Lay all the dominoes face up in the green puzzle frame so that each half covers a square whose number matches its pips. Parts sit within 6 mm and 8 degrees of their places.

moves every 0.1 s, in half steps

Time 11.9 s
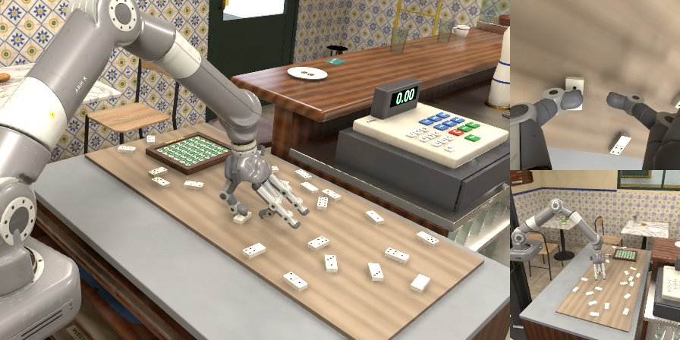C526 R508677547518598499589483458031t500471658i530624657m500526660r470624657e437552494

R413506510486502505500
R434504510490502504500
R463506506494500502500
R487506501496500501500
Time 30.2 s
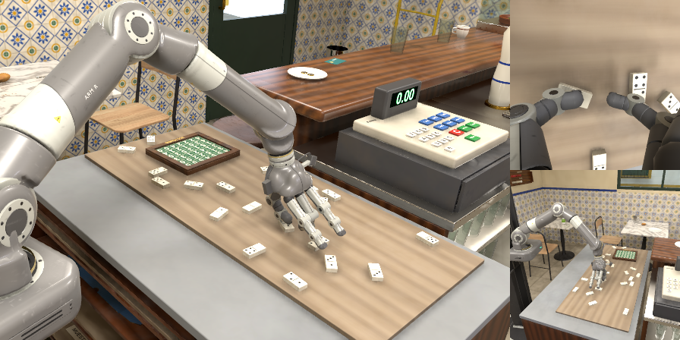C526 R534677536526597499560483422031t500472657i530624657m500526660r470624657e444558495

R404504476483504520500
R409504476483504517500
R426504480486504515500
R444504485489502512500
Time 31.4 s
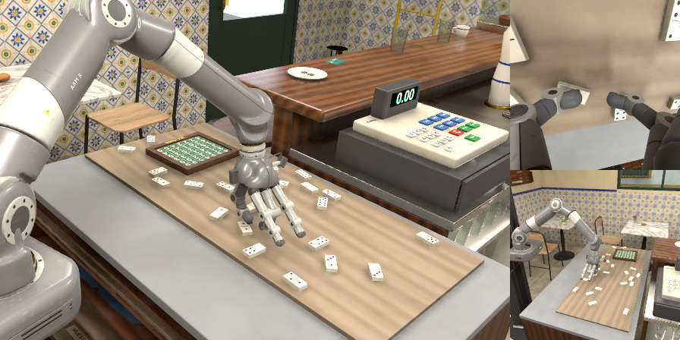C526 R514674531512598487559483421033t500470659i530624657m500526660r470624657e436552494

R585480500507506481500
R609480502510506475500
R617482503512506474500
R622484502513506472500
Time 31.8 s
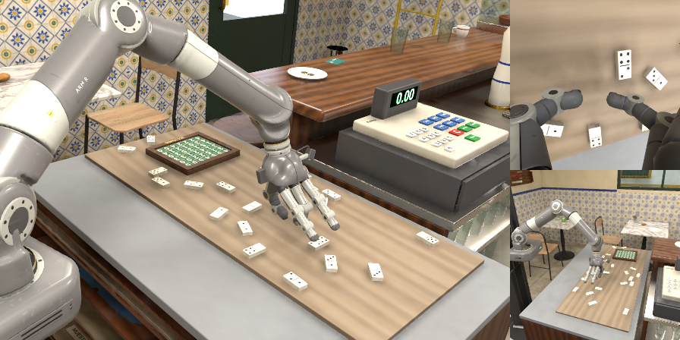C526 R533670531526596492553479418032t500471658i530624657m500526660r470624657e441556495

R620486503515506471500
R620486503515506471500
R619490502514506474500
R620494503516506473500
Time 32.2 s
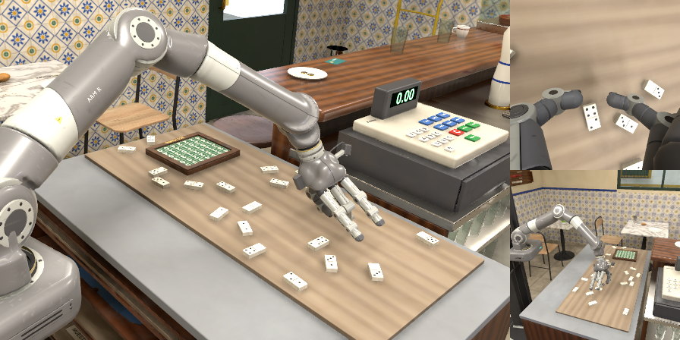C526 R564667532546589500544477413032t500471658i530624657m500526660r470624657e451563495

R622496502516504473500
R620498503516504473500
R622500502517504471500
R620502503517504471500
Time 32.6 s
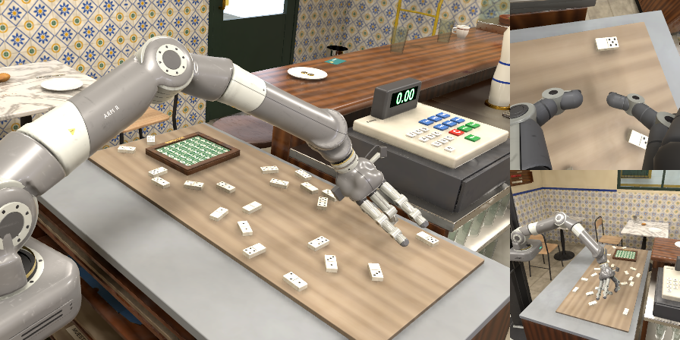C526 R591666532562578507536480409032t500471658i530624657m500526660r470624657e463575493

R620504503517504471500
R616508504516504473500
R595510502513504478500
R568512501512502484500
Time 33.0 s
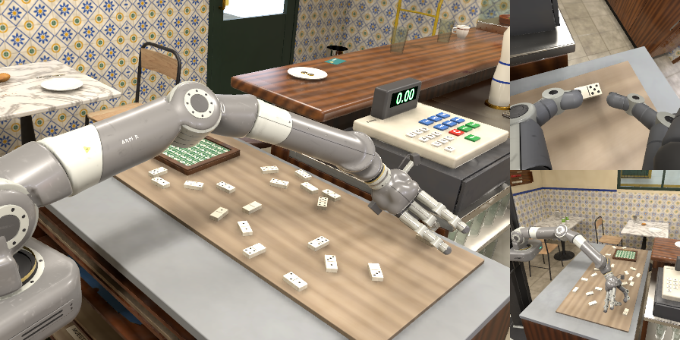C526 R616667533575565512529483406032t500471658i530624657m500526660r470624657e476594489

R534506502
hold
R500498503
hold
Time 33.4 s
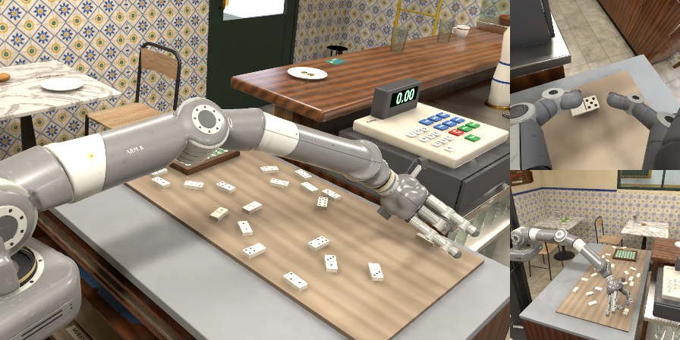C526 R620668533578561514529485405032t500471658i530624657m500526660r470624657e479599486

R503502497
R504508489
R504516480
R506520479
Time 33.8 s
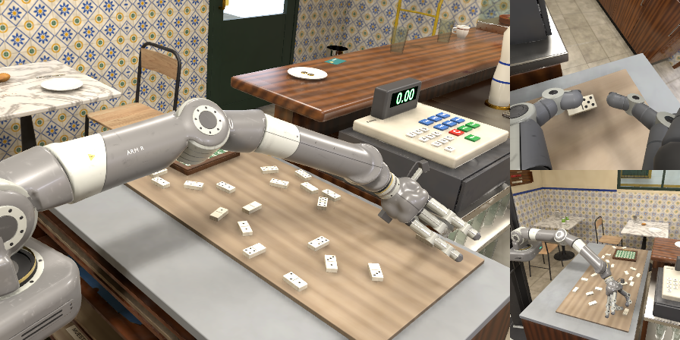C526 R621670531578561514529485405032t500471658i530624657m500526660r470624657e479599486

R505524482
R502526490
R500528497
R500520500
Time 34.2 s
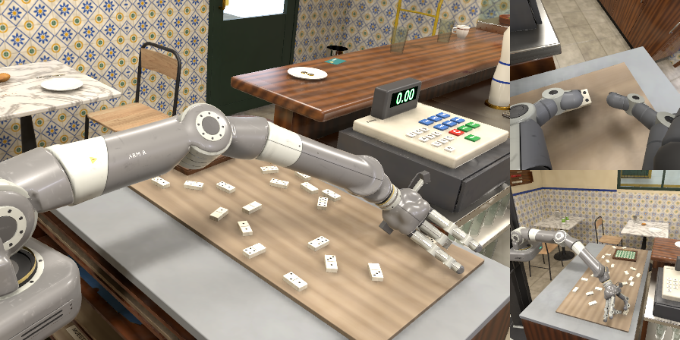C526 R621675529578561514529486405032t500471658i530624657m500526660r470624657e480602485

R497512503
R481504509497500503500
R462504520494502508500
R439504530490502516500
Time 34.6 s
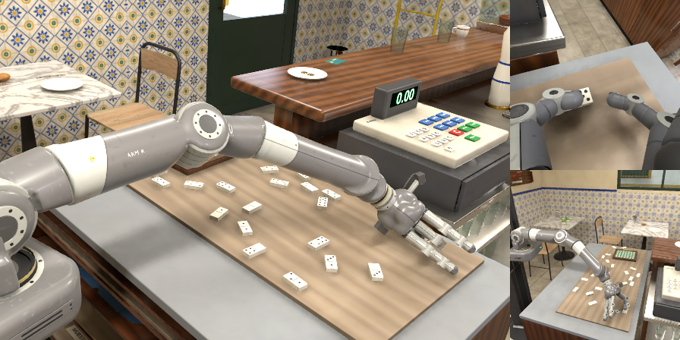C526 R618677531576563513529485405031t500472658i530624657m500526660r470624657e478601487

R423504534489504521500
R416504532490504522500
R413504529491504524500
R414504523490506525500
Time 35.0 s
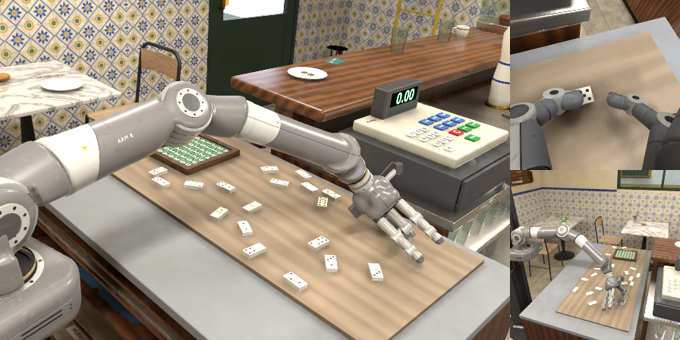C526 R600677538566575507529484406030t500473657i530624657m500526660r470624657e469593494

R414504517490506525500
R414504512491504524500t500498502
R413504507493504525500
R413504502491504526500
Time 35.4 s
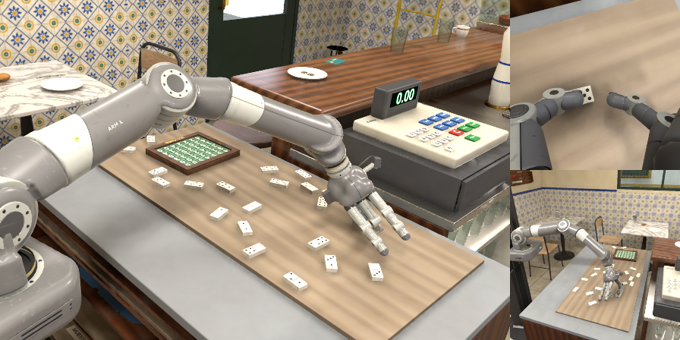C526 R581677540552586501529483406030t500472658i530624657m500526660r470624657e461586498

R414506499490504525500
R412506495490504525500
R412506488491504526500
R413506481493504525500t500498501
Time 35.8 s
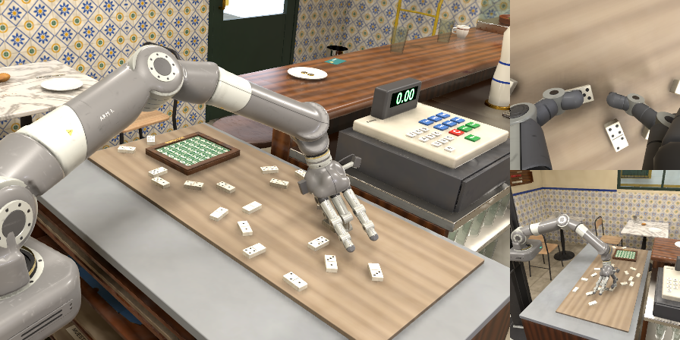C526 R562677539536593494529483406031t500472658i530624657m500526660r470624657e455578500

R415504476491504524500
R411504472490504525500t500497502
R416504468490504525500
R432504472492504521500
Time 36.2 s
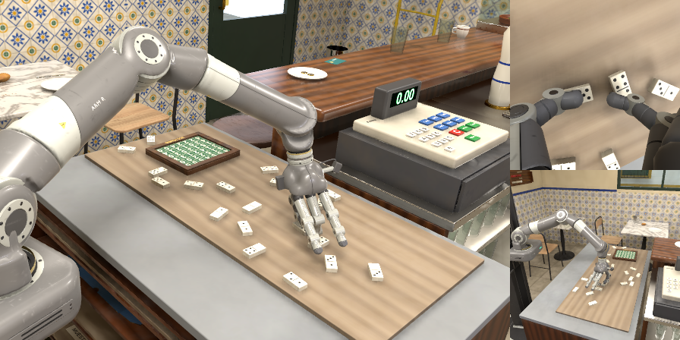C526 R545677534521597489529483406031t500472658i530624657m500526660r470624657e449570499

R450504477495504515500t500498501
R472504487495502510500
hold
hold
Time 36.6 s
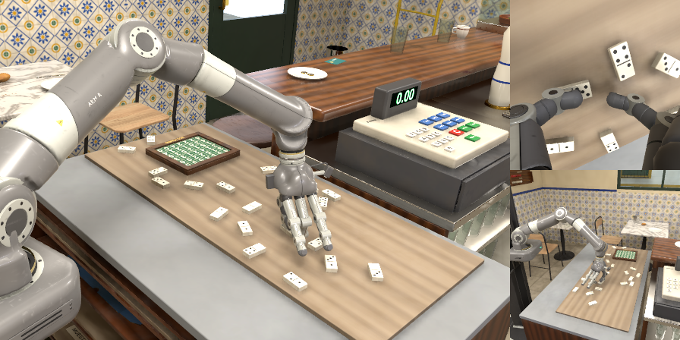C526 R536677530512598486529483406032t500471658i530624657m500526660r470624657e448568499

Rt500499501
hold
R499502499
R499490499
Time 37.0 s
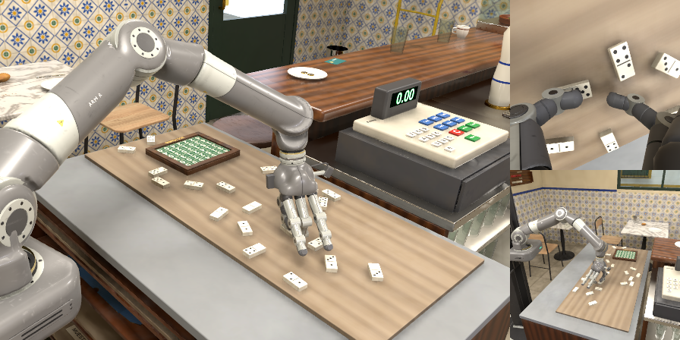C526 R536677530512598486529483406032t500471658i530624657m500526660r470624657e448568499

R496472498500500500500
R487442488501500501500t500501500
R472418474504500504500t500501499
R456408459507500505500
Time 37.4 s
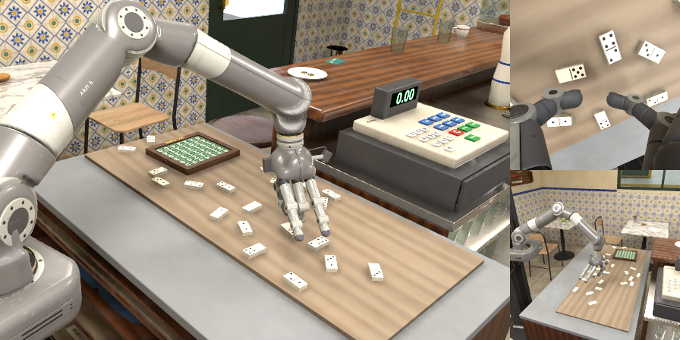C526 R531663526510599488529486405032t500471659i530624657m500526660r470624657e444558495

R444408446508500506500
R437408441508500509500
R437408441508500509500
R438408442508500509500
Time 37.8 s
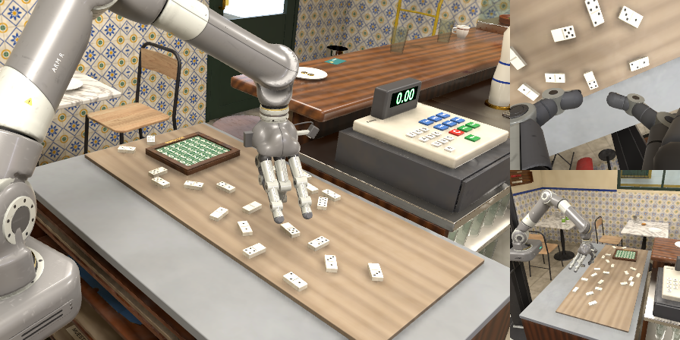C526 R518643513506600496530495405032t500471658i530624657m500526660r470624657e433536481

R440414444506500510500
R450432453505500509500
R467456468504500507500
R484480485
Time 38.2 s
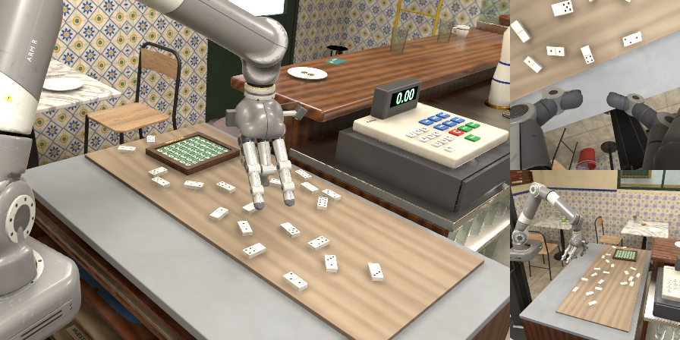C526 R508630504501600501530501405032t500471658i530624657m500526660r470624657e425523465

hold
R500500500
hold
hold
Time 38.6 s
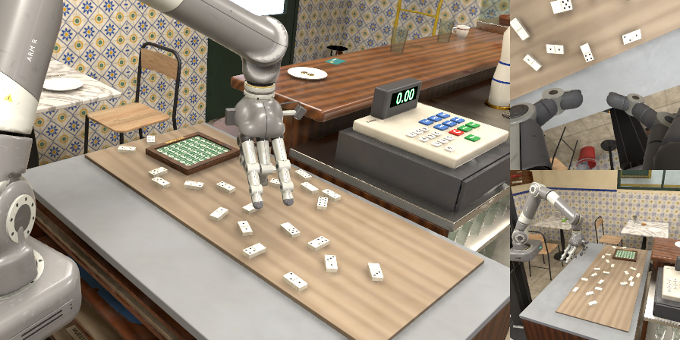C526 R508629504500600500530500405032t500471658i530624657m500526660r470624657e425523464

hold
B500500502
B500500507
B500500514
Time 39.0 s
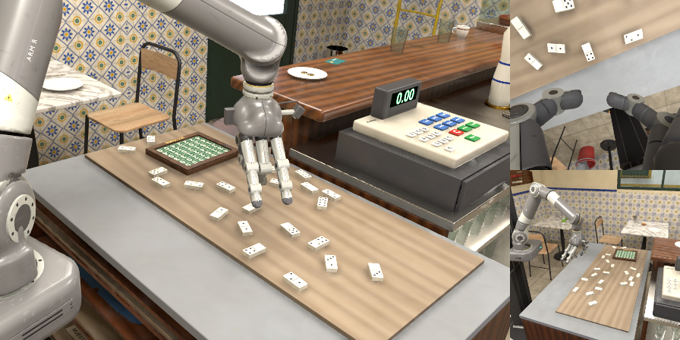C526 R506630506500600500531500405032t500471658i530624657m500526660r470624657e425523464

B500500522
R499500501 B500500529
R499500501 B500500535
R499500501 B500500542
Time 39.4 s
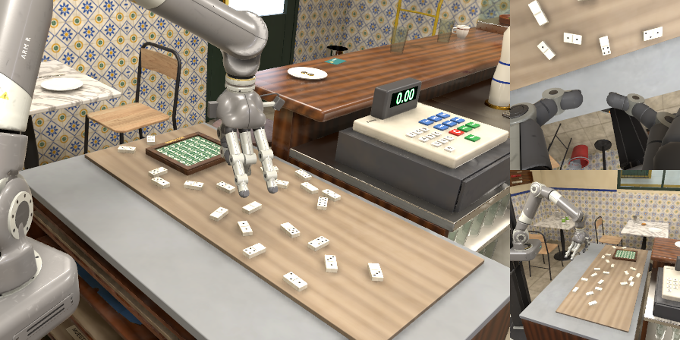C526 R498630514500600500539500408032t500471658i530624657m500526660r470624657e420523466

B500500548
R499500501 B500500554
B499500559
B499500564
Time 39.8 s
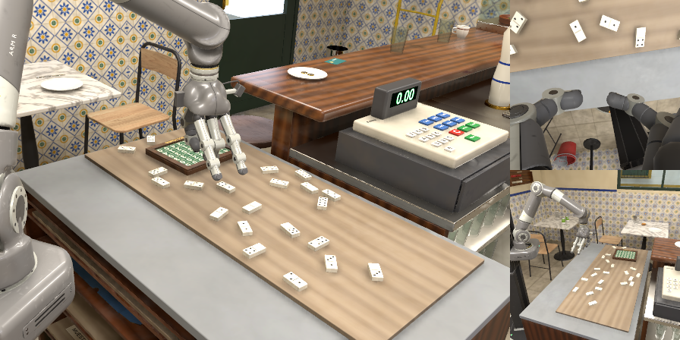C526 R476630531500600500556500417032t500471658i530624657m500526660r470624657e410523469

B499500569
B500500573
B500500575
B499500577
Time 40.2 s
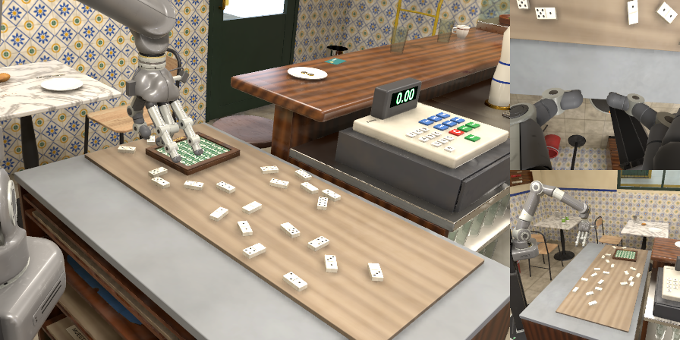C526 R449630543500600500571500430032t500471658i530624657m500526660r470624657e396523469

R499500499 B499500578
B499500581
B499500582
B499500581
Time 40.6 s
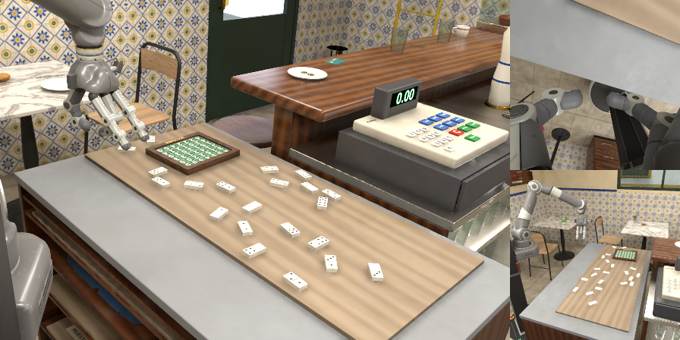C526 R414630551500600500586500449032t500471658i530624657m500526660r470624657e380523466

R500498500 B499501580
B499501579
B499501577
B499501574
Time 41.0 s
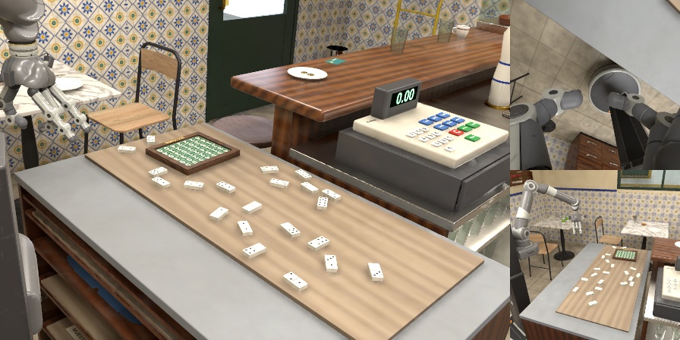C526 R374630549500600500597500475032t500471658i530624657m500526660r470624657e366523459

B499501571
B500501567
B500501562
R501500501 B499501556
